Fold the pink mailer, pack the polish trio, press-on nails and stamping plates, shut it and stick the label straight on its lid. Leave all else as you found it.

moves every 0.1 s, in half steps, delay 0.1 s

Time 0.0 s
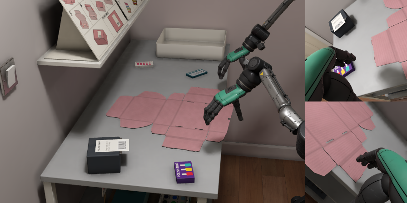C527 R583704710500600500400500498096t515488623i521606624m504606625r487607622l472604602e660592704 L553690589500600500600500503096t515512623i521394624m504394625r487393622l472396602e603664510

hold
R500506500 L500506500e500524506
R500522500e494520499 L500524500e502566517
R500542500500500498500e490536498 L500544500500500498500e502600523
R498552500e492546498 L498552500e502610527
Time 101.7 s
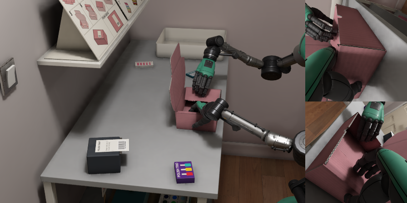C527 R546713683475597496481491402048t515517624i520581626m504578625r488578621l472580609e629704731 L533720631446579529471514405003t513460622i521442624m505441624r488440621l472438610e613693542

hold
Ri501497500
R496504501i501497500
Ri501500499r500499500l500498500
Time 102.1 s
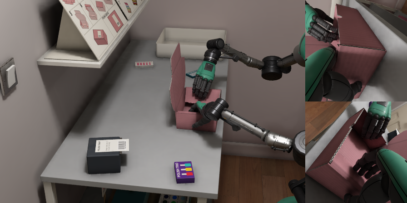C527 R546715683475597499481495402048t515517624i521581626m504578625r488578621l472580609e630705731 L533720631446579529471514405003t513460622i521442624m505441624r488440621l472438610e613693542

R496508501501500504500t500506500r500494500l500492500
R497512503499498512500t500511500i500501500r500488500l500487500
R496518507497496522500t500511500r500488500l500487500
R494524507497494530500t500500499i500497500m500499500r500501500l501504500
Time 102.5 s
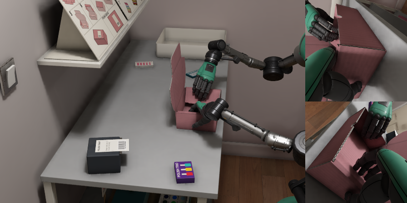C527 R546716684469595499482493402043t515522624i521582625m504578625r488570622l472570609e632706732 L533720631446579529471514405003t513460622i521442624m505441624r488440621l472438610e613693542

R494528507498494533500t500503499i500492499m500497499
R494528507498494534500t500505498i500490499m500496499r500504500l501507500
R494524509497494530500i500493500m500497500l500501500
R494520509499496522500t501506499m500497500l500498500
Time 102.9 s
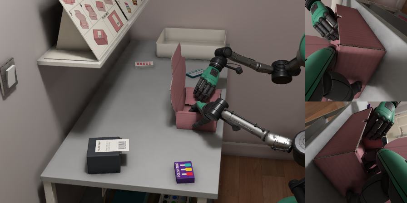C527 R545720685447585495489487401036t515524623i521577625m504575624r488572622l473575609e642711733 L533720631446579529471514405003t513460622i521442624m505441624r488440621l472438610e613693542

R496514507499498514500t501506499i500496500r500499500
R497506505t501506500i500494500m500497500r500499500l500498500
R497502505t500506499i500493499
R497502505t500507499i500492499m500497500r500498500l500498500
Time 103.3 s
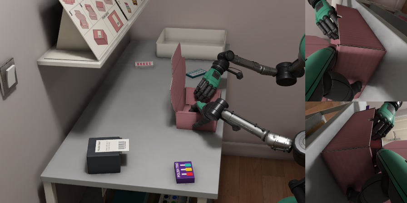C527 R544722686440580493492485402030t516529623i521575625m504572625r488571622l473573609e648713733 L533720631446579529471514405003t513460622i521442624m505441624r488440621l472438610e613693542

R499502506t500509498i500491498m500496499l500497500
R499500506t500509498
R499500506t501510498i500492499m500496500r500498500l500497500
Rt501510498i499492499m500497500
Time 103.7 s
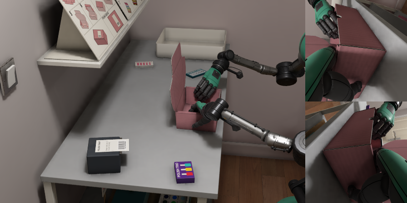C527 R545721687440580493492485401020t515533622i521570625m504568624r488569622l472570609e648713733 L533720631446579529471515405003t513459622i521442624m505441624r488440621l472438610e613693542

R497502503t501511497i499491498m500496499r500498499l500498500
R497502503t501512496i499489497m500494498r500498499l500497500
Rt502513496i500487497
R497500503t502514495
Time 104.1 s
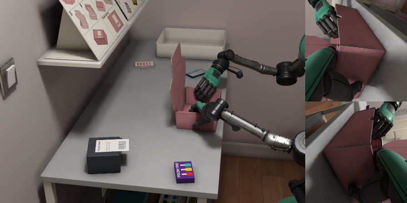C527 R545721688440580493492485401018t515535623i521569625m504567624r488567621l472567609e648713733 L533720631446579529471515406003t513459622i521442624m505441625r488440621l472438610e613693542

Rt502515495i500487497m500494499
Rt502516494i499486496m500493498r500499500l500499500
Rt502517494i499485496
Rt502519493m500492498l500499500
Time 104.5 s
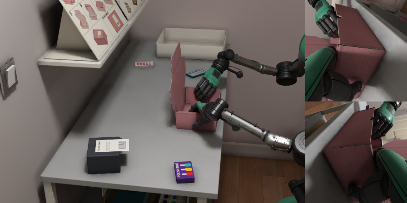C527 R545721688440580493492485401016t515536623i521568625m504566625r488566621l472566609e648713734 L533720631446579529471515406003t513459622i521442624m505441624r488440621l472438610e613693542

Rt502519492i500485495r500499500l500499500
Rt502521491i500485495m500492497l500498500
Rt503522491i500484495m501491497r500498500
hold
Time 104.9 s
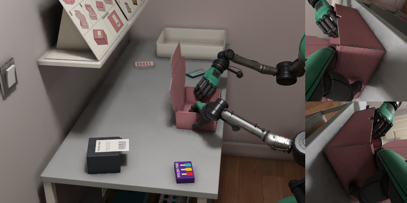C527 R545721688440580493492485401011t515538622i521565624m504564624r488565621l472564609e648713734 L533720631446579529471515406003t513459622i521442624m505441624r488440621l472439610e613693542

Rt503523490r500498500
Rt503524489i499487496m500493498r500498500l500499500
Rt503525488i499488496m500493498r500498500l500498500
Rt503526488i499488496r500498500
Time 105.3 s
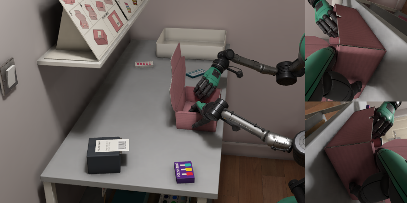C527 R545721688440580493491485401004t515540622i521559623m504560623r488563621l472563609e648713734 L533720631446579529471515406003t513459622i521442624m505441624r488440621l472439610e613693542

Rt504527487i499487495m500492497r500498500l501498499
Rt504528486i499486495m500491497r500498500l501497499
Rt504530485i499485494m500490496r500497499
Rl500499500
Rt504530484
R497500497
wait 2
R497506497t504529485l500498500
R497514497
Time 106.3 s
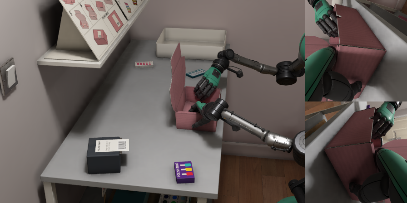C527 R545721688440580493491486401004t515540623i521559624m504559624r488560620l472562609e648713734 L533720631446579529471515406003t513459622i521442624m505441624r488440621l472439610e613693542

R497520497
R497524497
R497530497t505528486i500486495r500498500l501497499
R495534497
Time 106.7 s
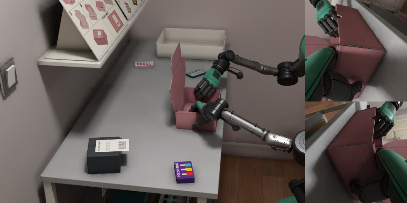C527 R545722688439579493491485402003t514540623i521559624m504559624r488560620l471562609e649713734 L533720631446579529471514405003t513460622i521442624m505441625r488440621l472438610e612693543

Rt506529484m501492497
hold
R495532497t506528485i498487494r500497499
R495532497
Rt505522490i499490496m500494497r500498499l501498500 Lt505478490i499511496m500506497r500503499
R495532497t502508497i501496499m500498499r500499500l500499500 Lt502492497i500504499m500502499r500501500l500501500
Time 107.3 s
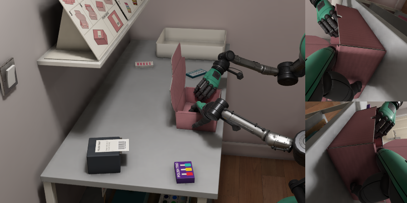C527 R545723689440580493491485402003t513541622i521559624m504559624r487560621l471561609e649713733 L533720631446579529471514405003t512460622i521442624m505441625r488440621l472438610e612693543

Rt501500500i501500500m500501500r500501500l500501500 L498528500t500501500i500499500m500499500r500499500l500499500
R495534497t501499500i501501500m500501500r500502500 L498530500t500501500i500499500m500499500r500499500l500498500
R494534499t501499500i501502500m500502500r500503500l500502500 Lt501501500i500498500m500498500r500498500l500498500
R494532499i500502500m500502500r500502500l500503500 L496528499t501501500i500498500m500498500r500498500l500498500
